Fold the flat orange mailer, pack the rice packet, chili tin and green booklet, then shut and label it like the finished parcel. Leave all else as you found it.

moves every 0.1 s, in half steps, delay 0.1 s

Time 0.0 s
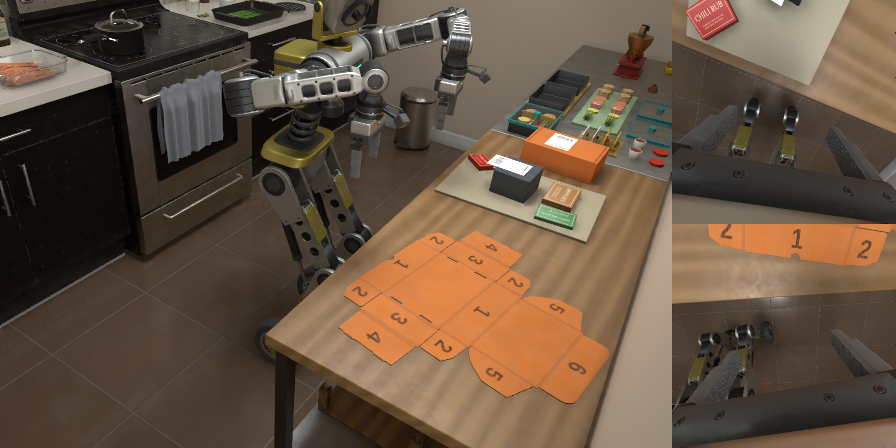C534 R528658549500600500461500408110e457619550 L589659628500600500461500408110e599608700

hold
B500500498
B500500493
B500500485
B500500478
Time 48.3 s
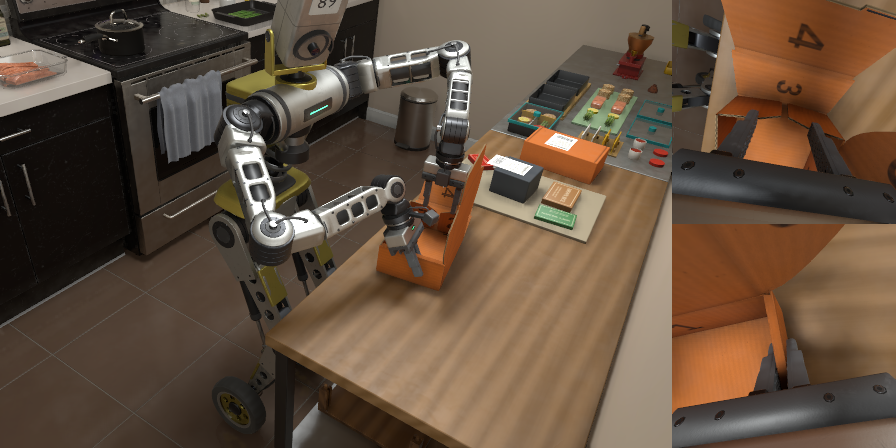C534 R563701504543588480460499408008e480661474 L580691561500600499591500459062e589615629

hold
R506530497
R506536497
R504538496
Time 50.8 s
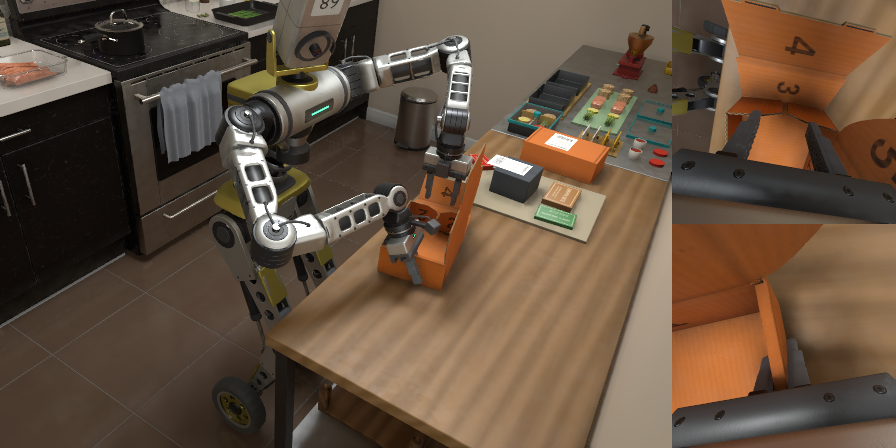C534 R563706504541590482461499408009e481663475 L580686562500600499590499456056e588610634

L508456563479562471500
L511472566479564471500
L512478567479564471500
L526496565479564471500
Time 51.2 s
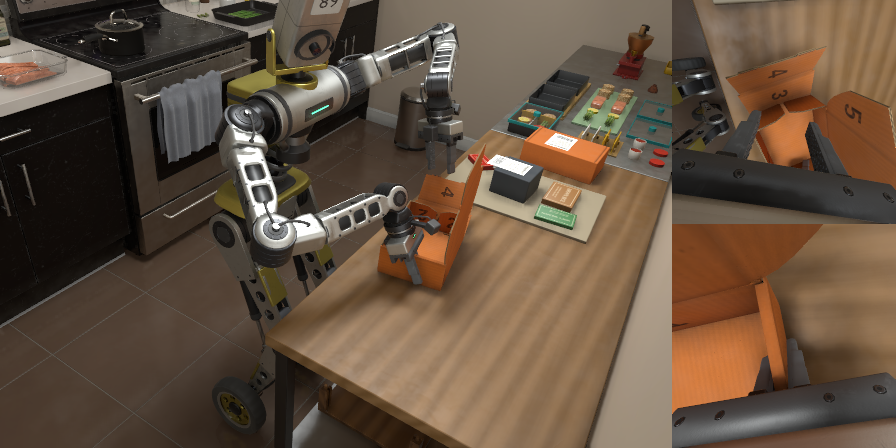C534 R563706504541590482461499408009e480663475 L580670576518596477554470421056e582611659

L539516562479564471500
L544526558480560472500
L541526555482558473500
L549540545483554475500
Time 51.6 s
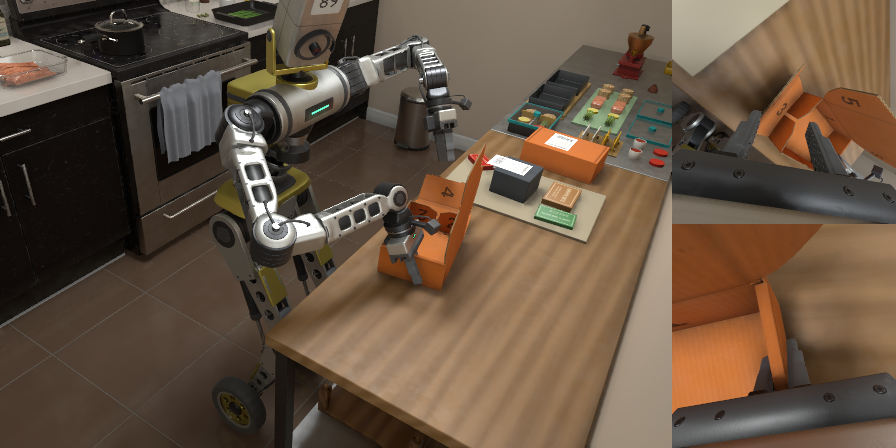C534 R563706504541590482461499408009e480663475 L587671589521585452506450414056e567630687

L560564534484550476500
L560586516485542481500
L548604497487530488500
L524584470489520491500
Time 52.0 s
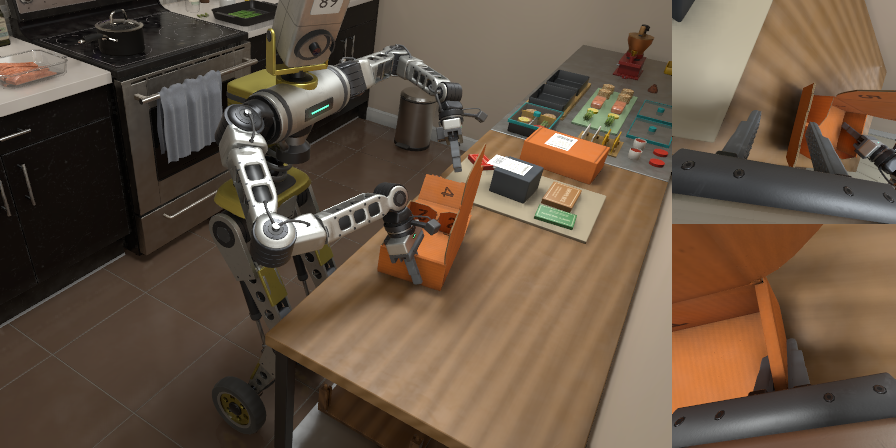C534 R563706504541590482461499408009e480663475 L598683596514575435467441426056e556639695

L490532441496514490500
L467492422502512490500
L462480416502510490500
L465478422500510492500
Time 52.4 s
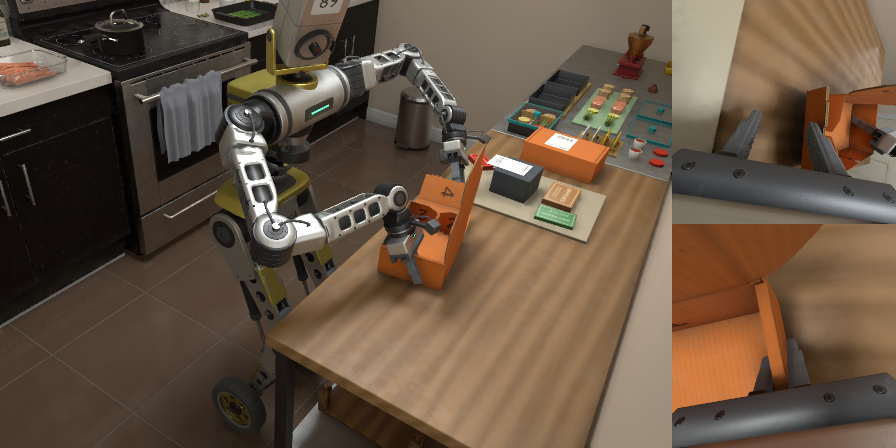C534 R563706504541590482461499408009e480663475 L599693588510571431456441433056e566635688

L468476432500510492500
L472478439500508492500
L474482440502508493500
L475492442502506493500
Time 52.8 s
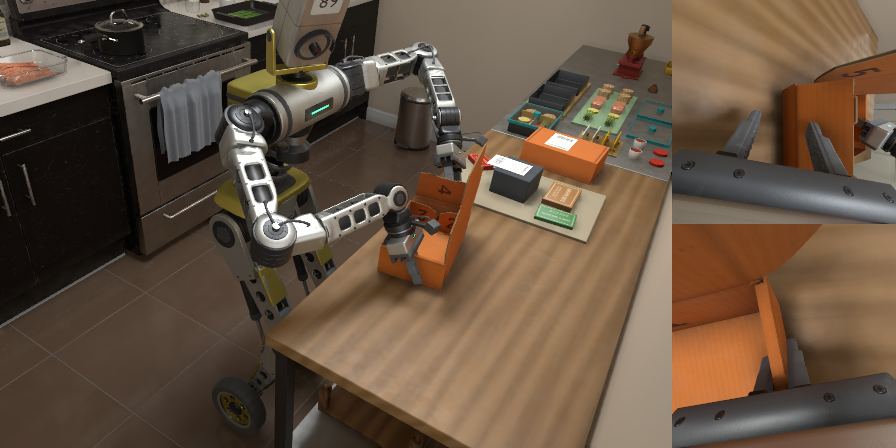C534 R563706504541590482461499408009e480663475 L591688571510571430447445436056e576631678

L476500446500506494500
L477512451499506499494
L480522454496504501500
L486526464501498499500
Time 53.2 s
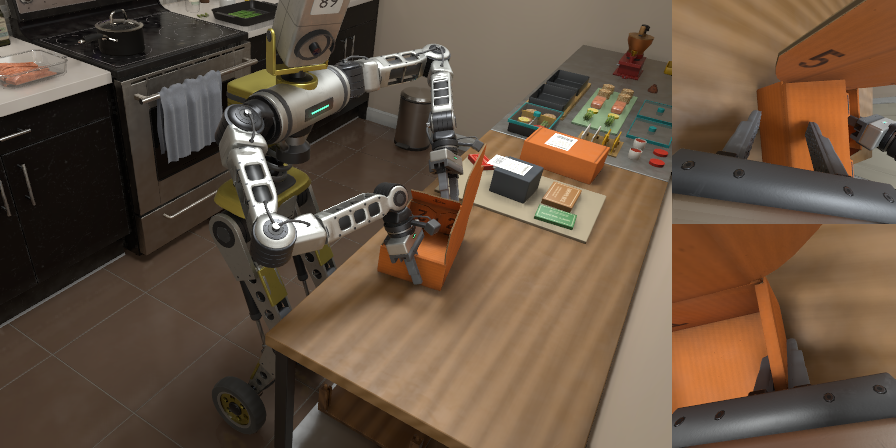C534 R563706504541590482461499408009e480663475 L586687559510571430442447438050e583629667

L491524478516492494500e521494446
L498520491528486489500
L500518497531482486500
L501514499531482486496
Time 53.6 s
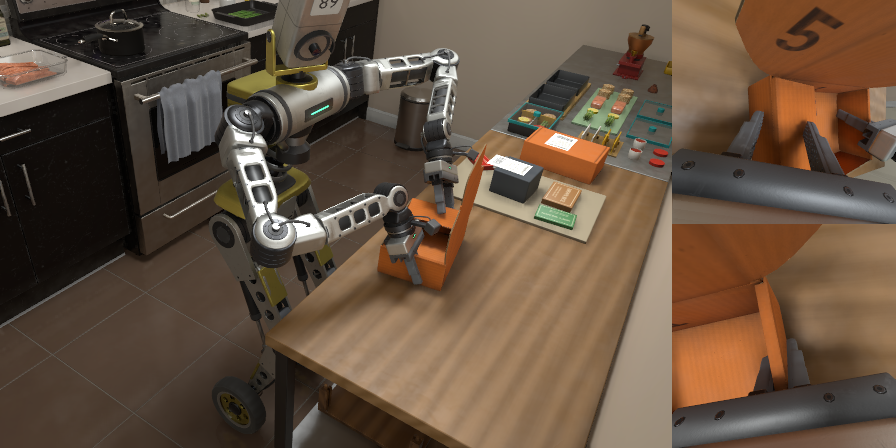C534 R563706504541590482461499408009e481663475 L584692554516577438443456431050e587628656

L501514499531482486500
L503520500531482486486
L504532504529482487500
L501538507528484489490
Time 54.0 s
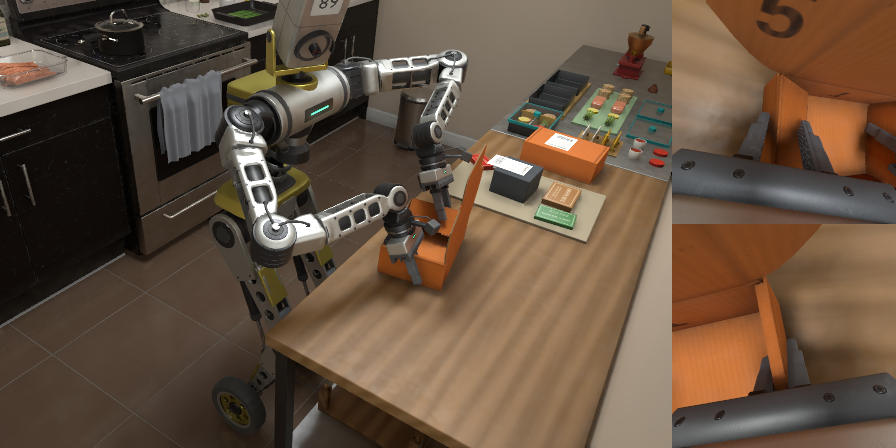C534 R563706504540590482460499408009e481663475 L584694554532585459450479416035e590624641

L505536512530484489487
L504532510525488491490
L509534510
L511532509504500502491
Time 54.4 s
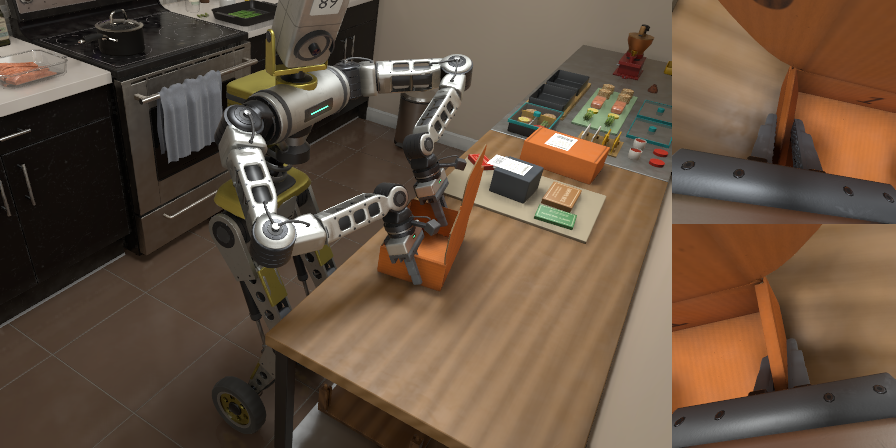C534 R563706504540590481460499408009e481663475 L585699556544588481459500409018e591624627

L508522509503500503491
L505518503501500501495
L504516502501500501495
hold
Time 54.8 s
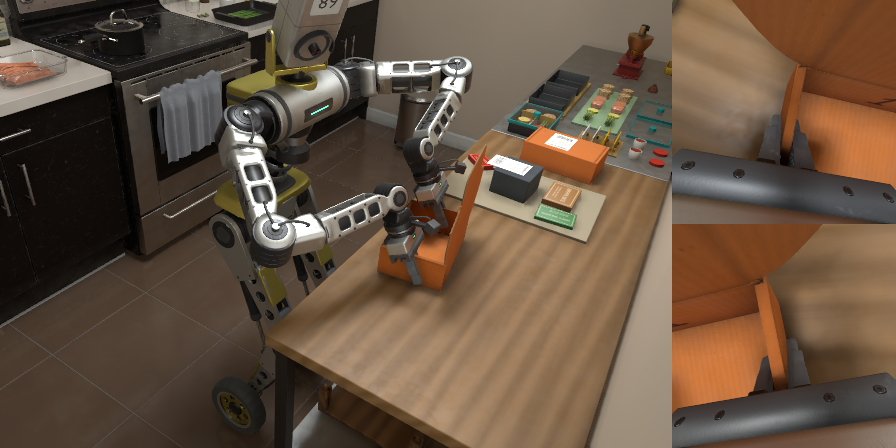C534 R563706504540590481460499408009e481663475 L586702557544588481460501409009e591625627

hold
hold
L504522502501500501509
L504530502
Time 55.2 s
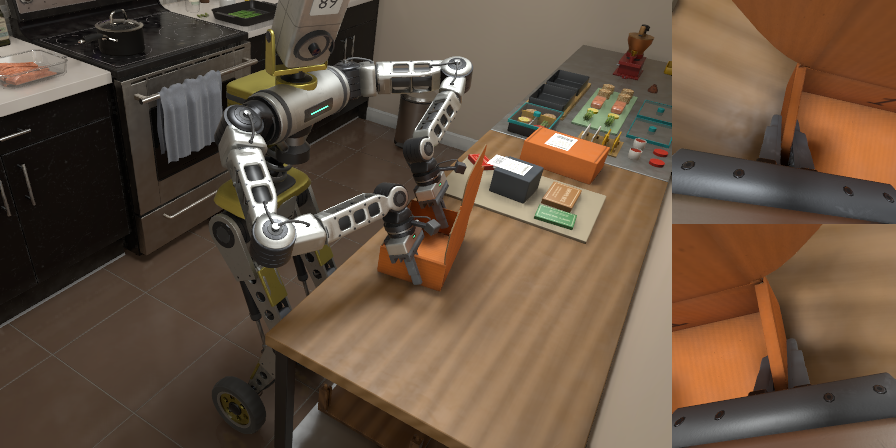C534 R563706504540590481460499408009e481663475 L586702557544588481460501409008e591625627

hold
L503520503
L503522503
L503530503
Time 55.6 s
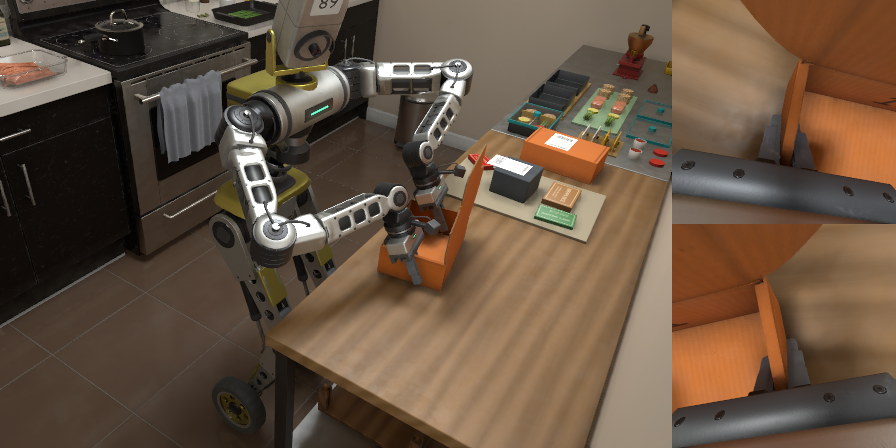C534 R563706504540590481460499408009e481663475 L586704557544588481460501408009e591626626

L501538501503500503500
L503544503
L504550502
L504554502500502497507
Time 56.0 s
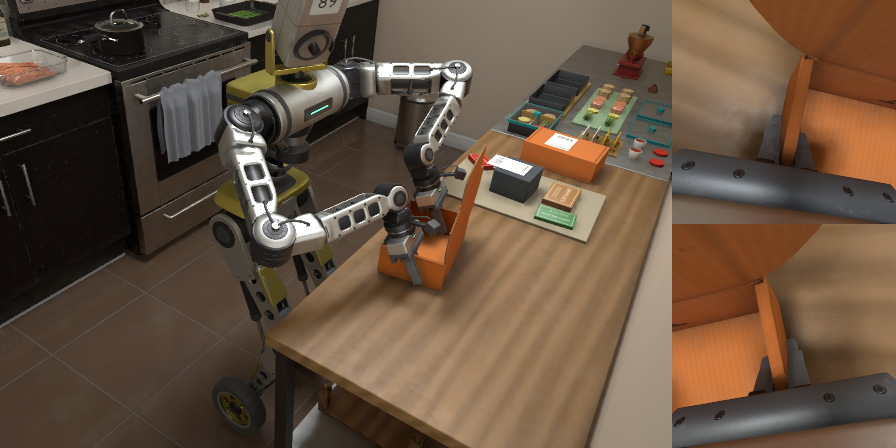C534 R563706504540590481460499408009e481663475 L586706557542589482460501408010e591627626

hold
L507552502
R503504497500500500500 L504504496500500500500
hold
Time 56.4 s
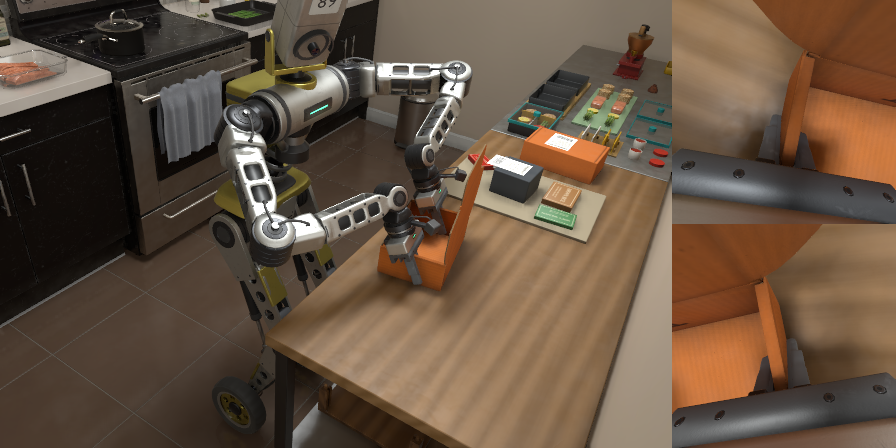C534 R563706504540590481460499408009e481663475 L585707557541590483460501408010e591628626

R503504497 L506504495
hold
hold
L504506502497500494490
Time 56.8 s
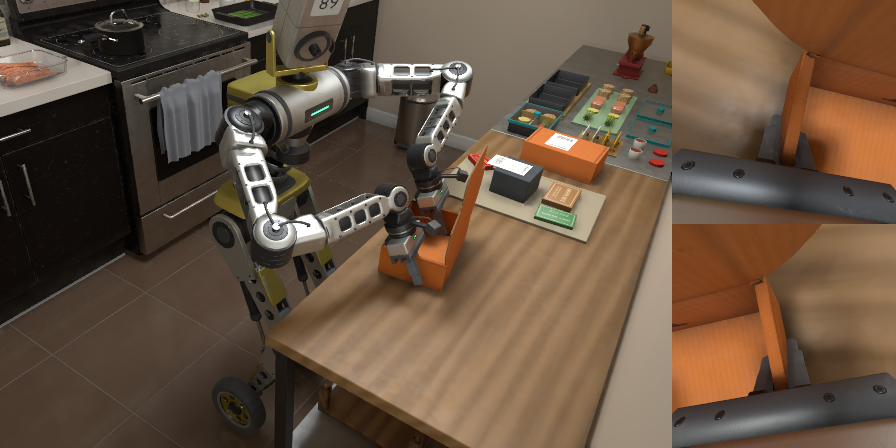C534 R563706504540590481460499408009e481663475 L586706557540590483460501408009e591628626

L505504503493500490500
hold
hold
L505508503
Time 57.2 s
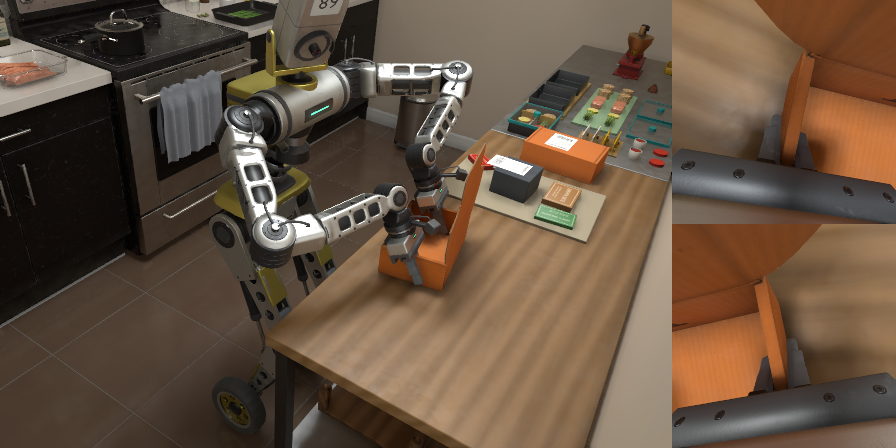C534 R563706504541589481460499408009e480663475 L586706557541590482460500408009e591627626

hold
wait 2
L510500499498500491521
L510490496498500491527
L503468497
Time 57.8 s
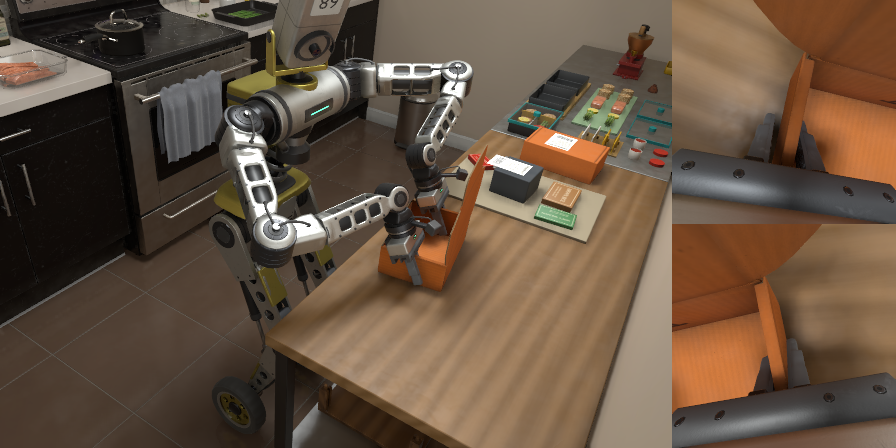C534 R563706504540590482460499408009e481663475 L587706557542589482460500408035e591627626

L493442501497502497508
L484418509499502501500
L482408519501500504500
L490414546
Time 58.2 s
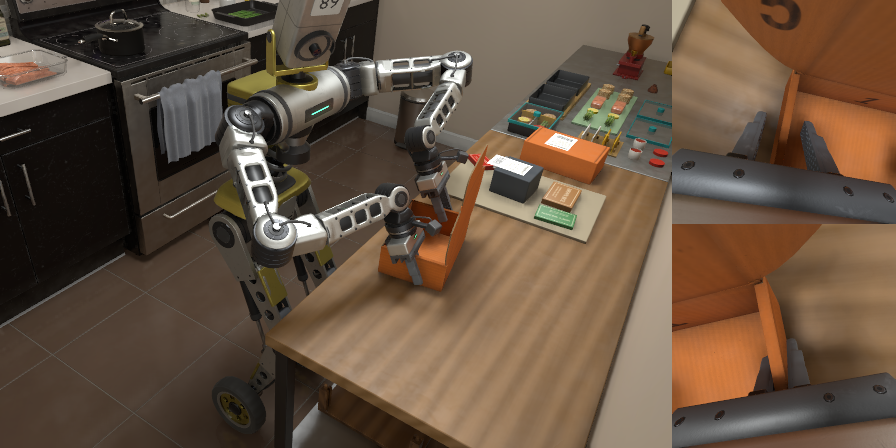C534 R563706504540590482460499408009e481663475 L584692558542589481459500409044e590621629

L503426575
L509434591500496503500e478476614
L513438596498486507505e470486616
L514444600496466514500
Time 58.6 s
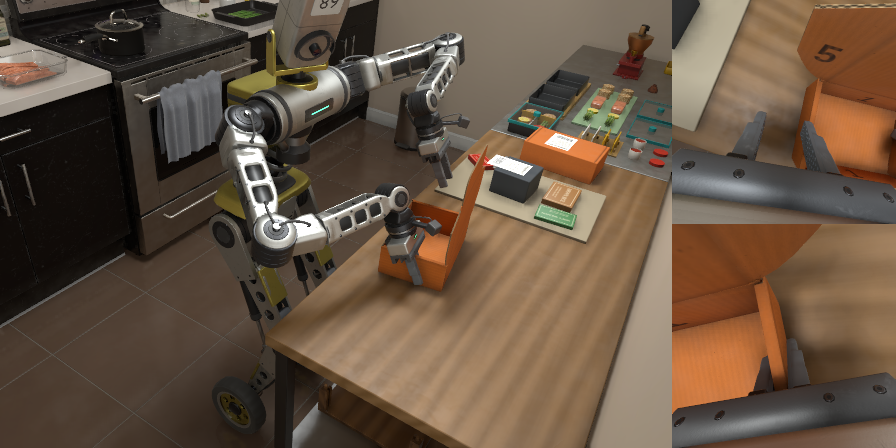C534 R563706504540590482460499408009e481663475 L584677571541589482461499408044e587614647

R500502500 L518448602495448521514
R501486499500502500500 L527452599493440522500
R501470499499506499500 L539454594493436522515
R501458499499508499500 L559460584495434521500
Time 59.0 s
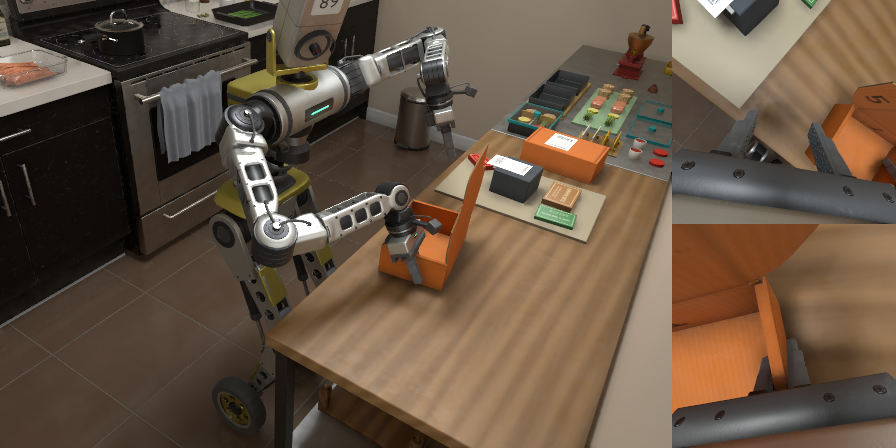C534 R563704504540590481459499409009e481662475 L589664595533594491499491400076e579616670

R502456496500508500500 L581468570499434520515
R502458493500508500500 L596476551500434518500e500492497
R502460493501508499500 L604482538502434514514
R502460493501508499500 L607484533504434510500
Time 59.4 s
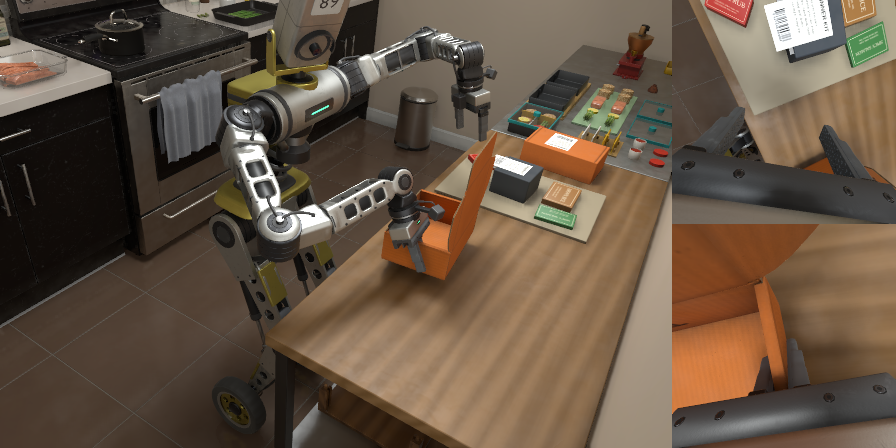C534 R563696503539590479454498411009e483658474 L604658608522598501541492409093e575619676

R503458492500508500500 L609486531505434509503
R505458490500508500500 L609486531508434509500
R503460489501506499500 L607486530508434506500
R503466489501506499500 L596490527508440503500e524468422
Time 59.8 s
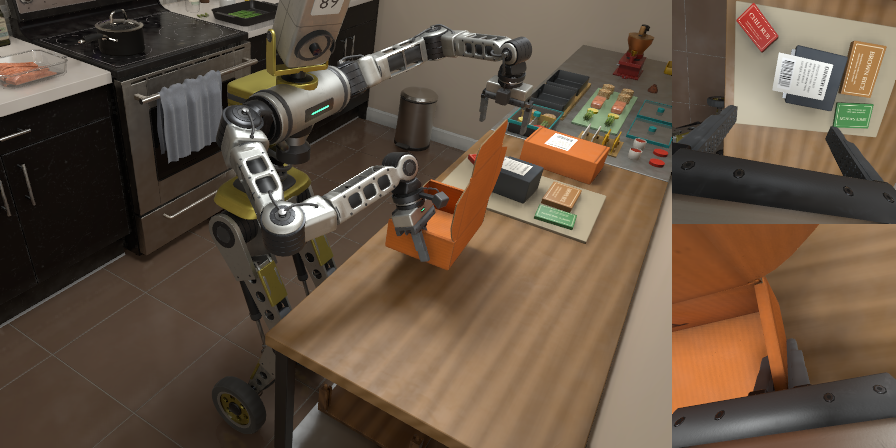C534 R564687501538590476449499414009e486654474 L626654615510599512579500439110e580615666

R503470489499506499500 L586490525510448502500e520470415
R503476492499504499500 L572488521510458499500
R503486495 L542496511507476499500
hold
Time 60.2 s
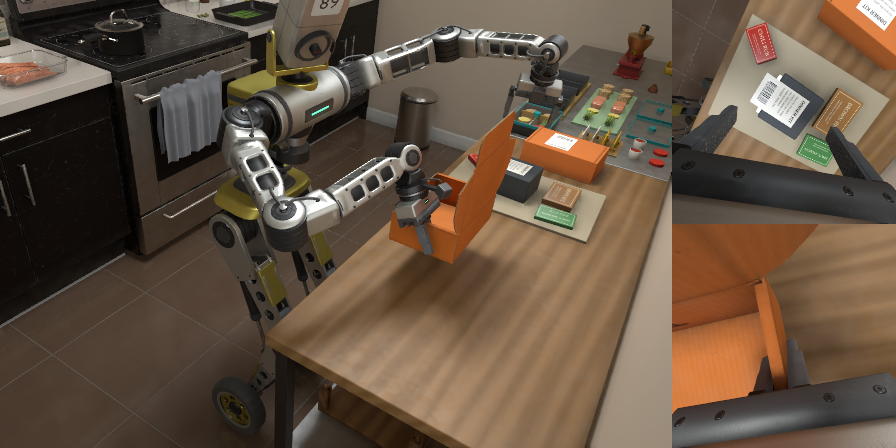C534 R565680499537589475446499416009e487651474 L646652621500598521597505476110e585610649

hold
hold
R500500500
hold
L499500501
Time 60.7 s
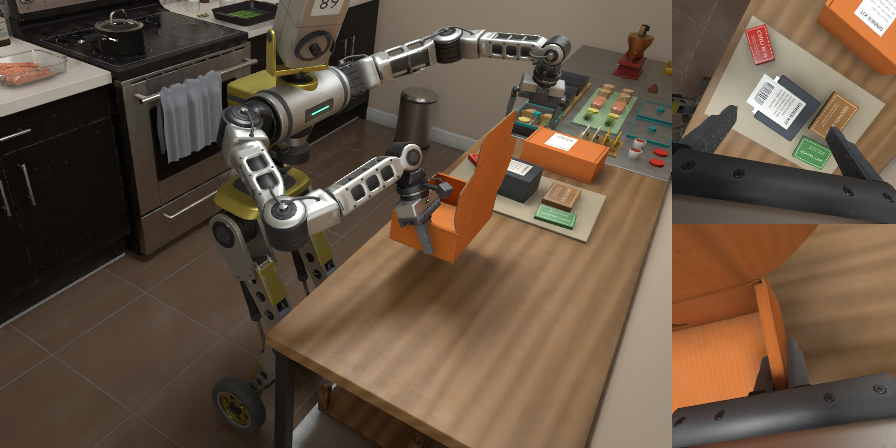C534 R565680499537589475446499416009e487651474 L646652621500598522597505477110e586610646

hold
hold
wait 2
B500500496
B500500489
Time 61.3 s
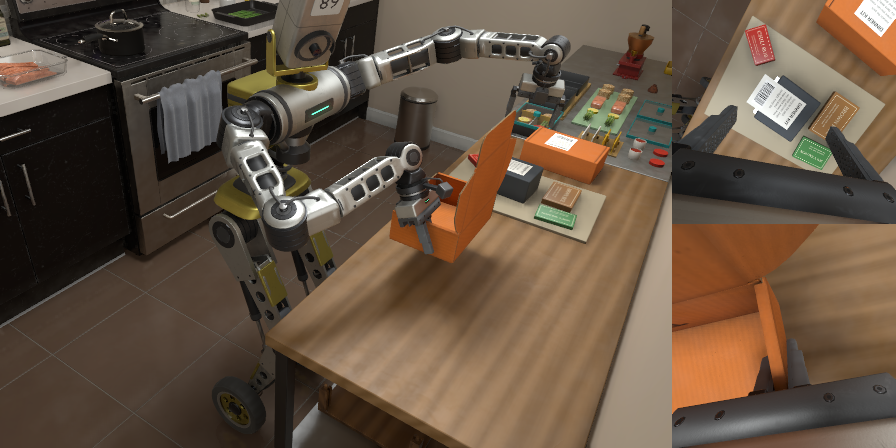C534 R565680499537589475446499416009e487651474 L646652621500598522597505477110e586610647

B500500482
B500500475
R499500499501502499500 L501500499 B500500468
B500500462
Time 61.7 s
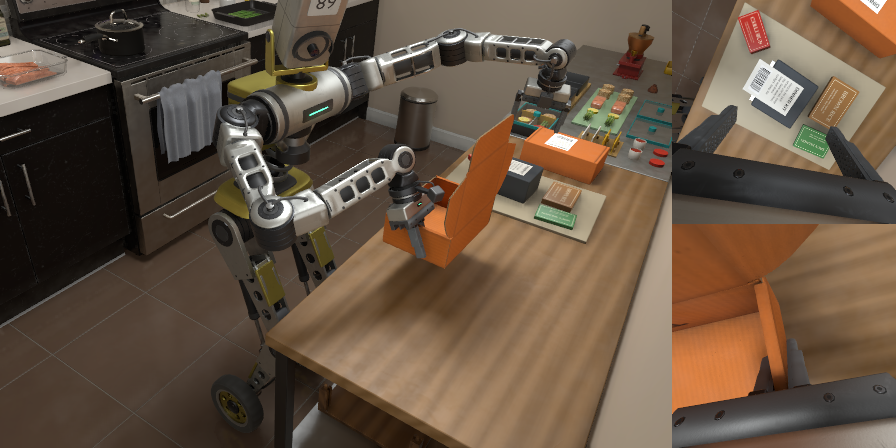C534 R559680494536589472441499420009e481651473 L648652610502598522596505471110e588610641

B500500456
L499500499 B500500450
B500500444
B500500439
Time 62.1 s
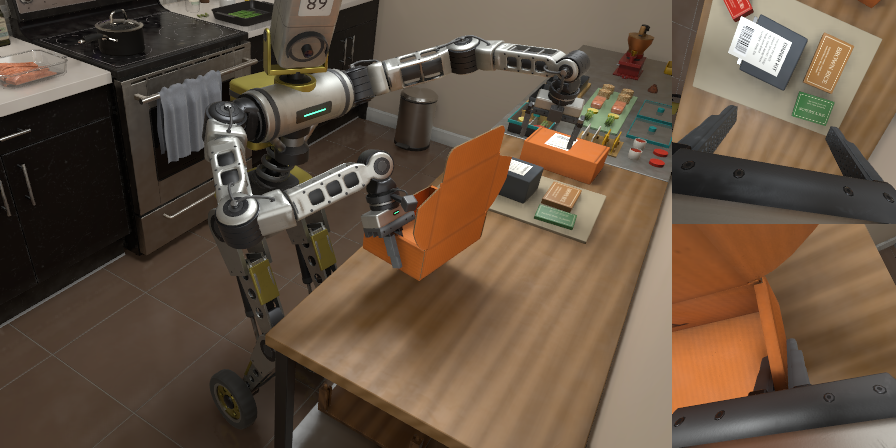C534 R544680483532589468429499429009e465651474 L648652586505598521591505458110e594610626

R497500500 B500500435
B500500431
L499498499 B500500427
B500500423
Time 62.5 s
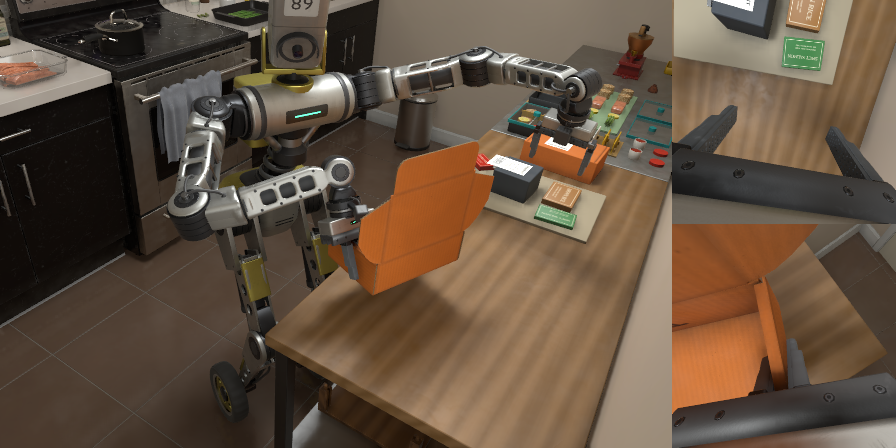C534 R521680471525589462417499445009e442651478 L643652552509598520580505441110e598610603

B500500420
L500500500 B500500418
B500500417
B500500416
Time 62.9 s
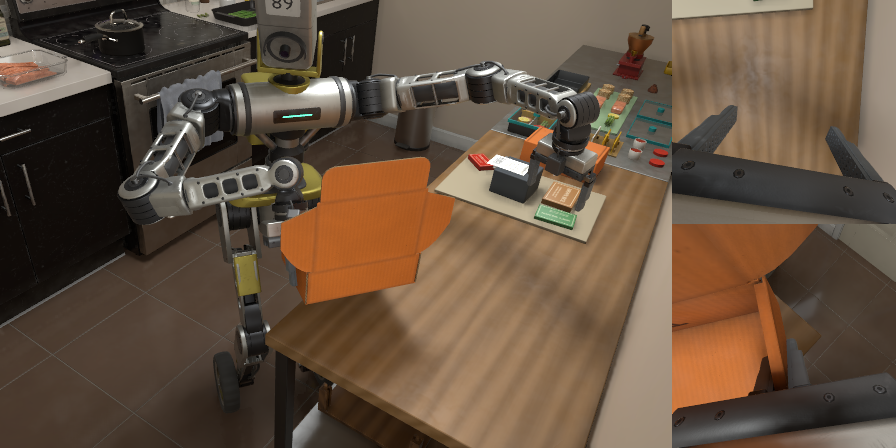C534 R490680464515589457406499466009e416651489 L629652512513598517564505423110e597610573

B500500415
B500500415
B500500415
L500500500 B500500416
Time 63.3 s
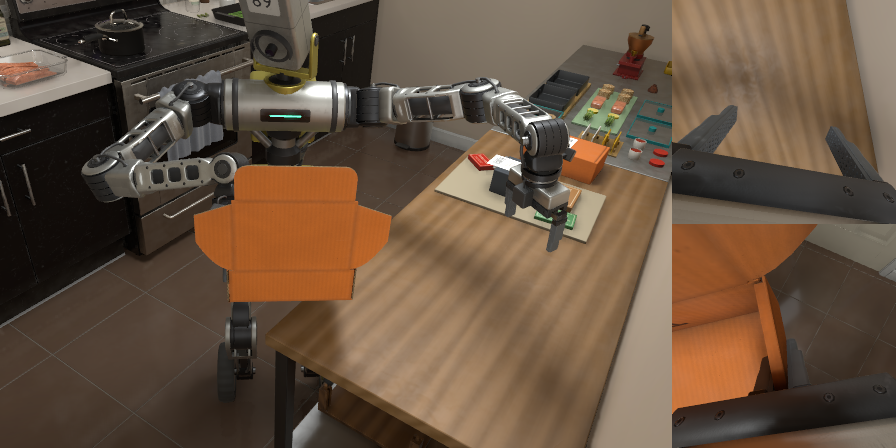C534 R457680465503589455400499491009e392651508 L603652476517598514542505410110e588610543

B500500418
B500500421
B500500424
B500500427
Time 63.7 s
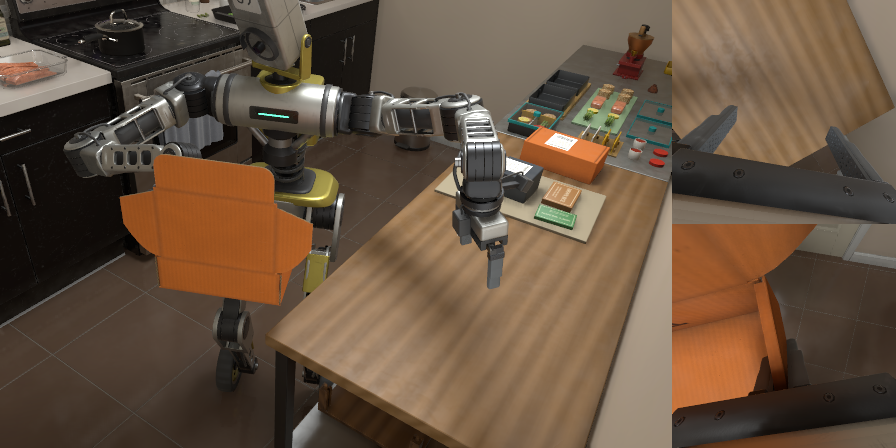C534 R427680473492589455401499516009e373651531 L571652449520598509519505402110e572610517

B500500431
B500500435
B500500440
B500500445
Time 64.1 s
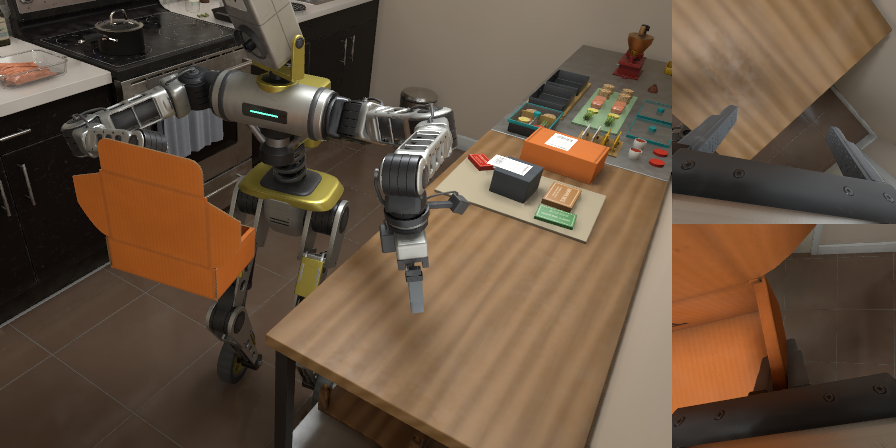C534 R406680484484589458406499533009e363651554 L543652434521598505501505400110e554610499

L503500500 B500500451
R501498499 B500500457
B500500463
B500500469
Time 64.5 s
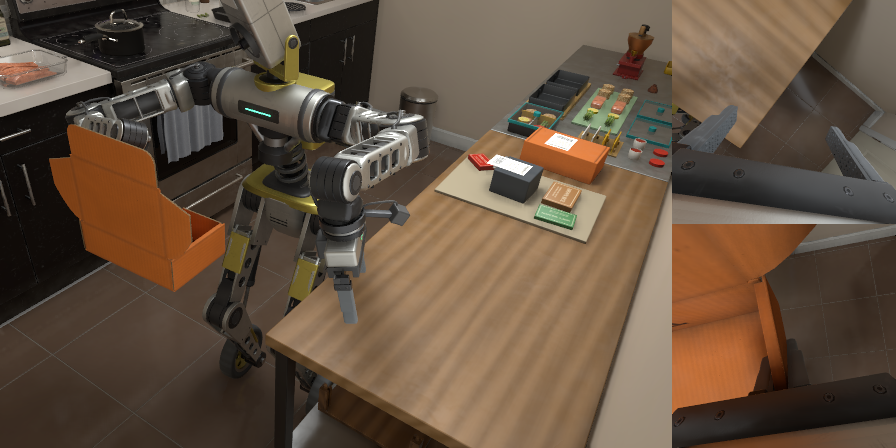C534 R389680497478589461413499548009e358651572 L516652425522598502484505401110e539610488

B500500475
R501500499 L501500501 B500500482
L504500502 B500500489
B499500496
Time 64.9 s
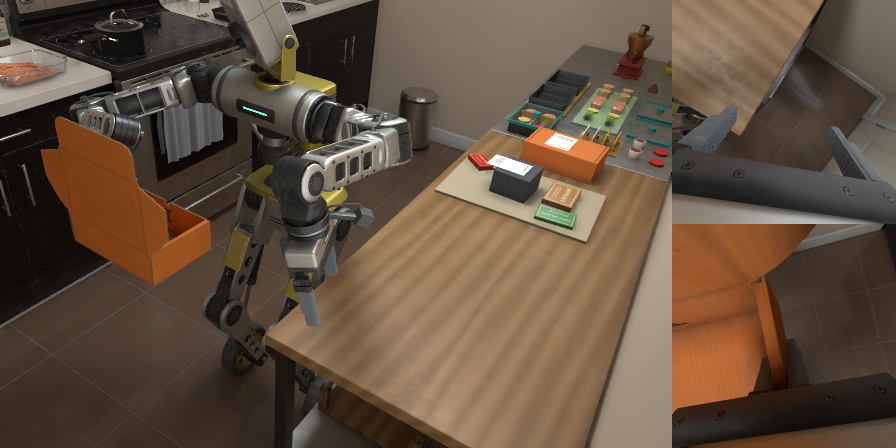C534 R383680503475589462416499554009e357651581 L505652423522598500478505403110e531610483

L501500499 B493500500
B482500501
B470500500
B459500500
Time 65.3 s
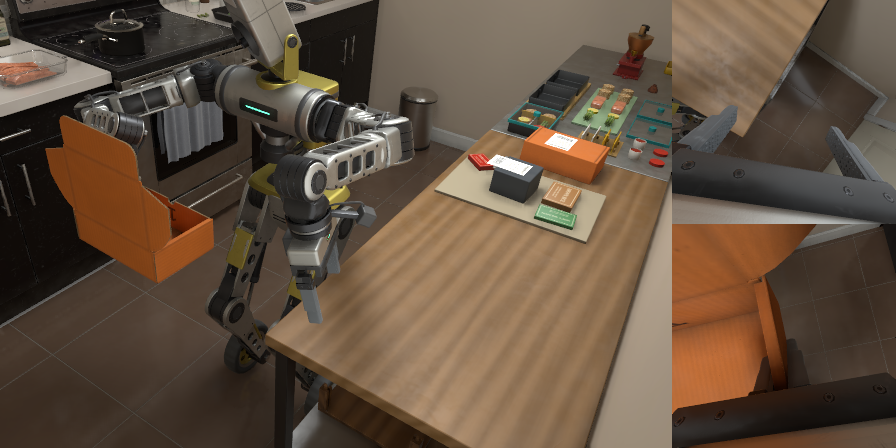C534 R385681507475589463416499555009e359651584 L507652426522598500478505403110e532610486

B449500500
B442500500
B437500500
B435500501
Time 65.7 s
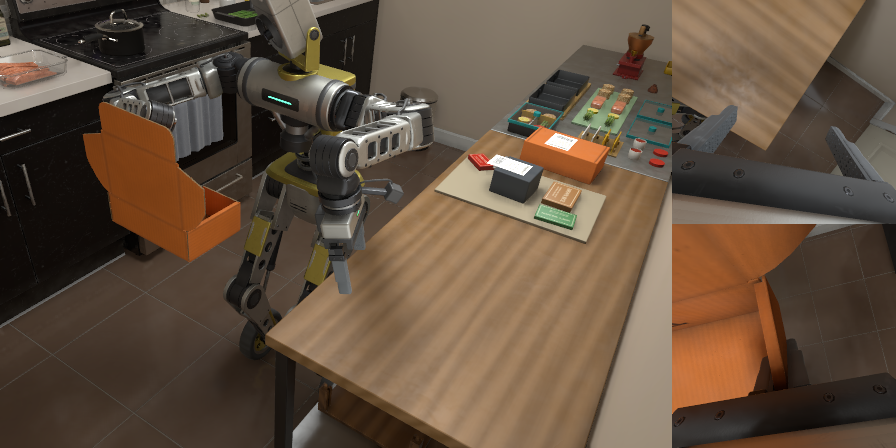C534 R398680526475589463416499555009e370651601 L520652445522598500478505403110e544610503

B434500501
B436500500
B441500500
B448500500
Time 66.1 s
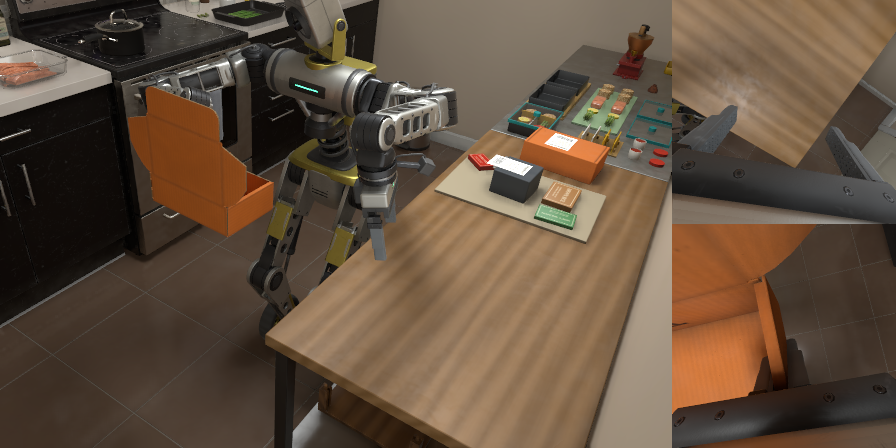C534 R413680550475589462416499554009e386651625 L536652469522598500478505403110e560610527

B456500500
B466500500
B477500500
R500502497501500499500 B489500500
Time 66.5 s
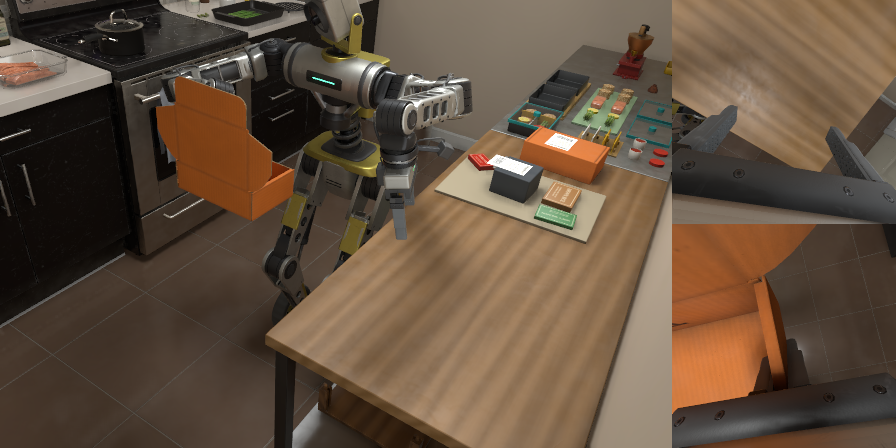C534 R423680565475589462416499554009e397651641 L546651484522598500478505403110e571610543

B497500503
B501500509
B501500518
R500498500 B500500526
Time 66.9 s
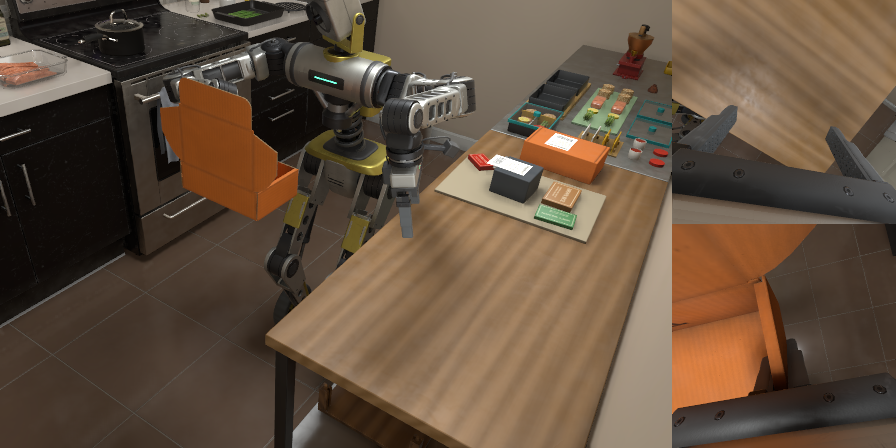C534 R426681564476590463415499553009e399651642 L549652486522598500479505402110e573610546

R501498499 L504500502 B499500534
B499500542
B500500549
B500500556
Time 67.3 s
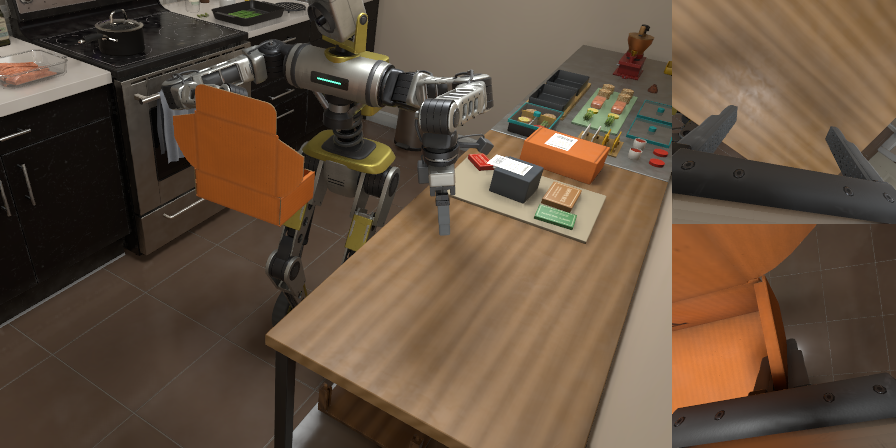C534 R436680554480589460410499543009e401651630 L568652491522598503490505401110e584610552

L500500500 B500500562
B500500567
R503498500499498499500 L503500500 B500500572
B500500576
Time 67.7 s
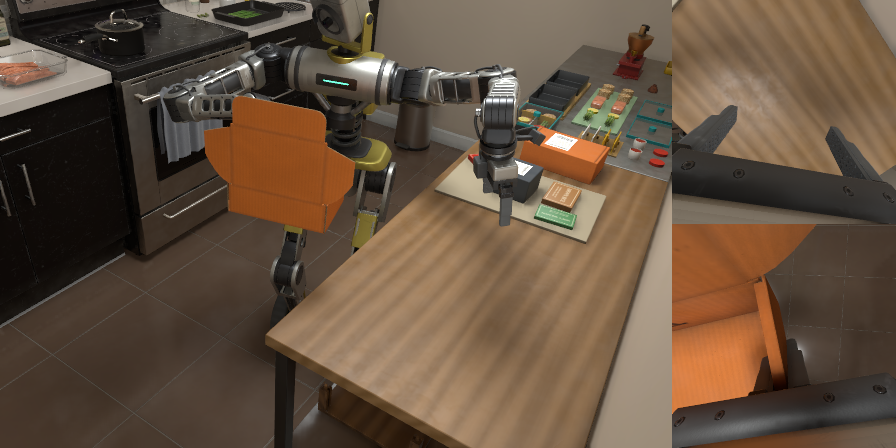C534 R457680541488589457403499525009e407651609 L599652503521598507509505401110e602610566

B500500579
R500500500 B500500581
B500500582
B500500583
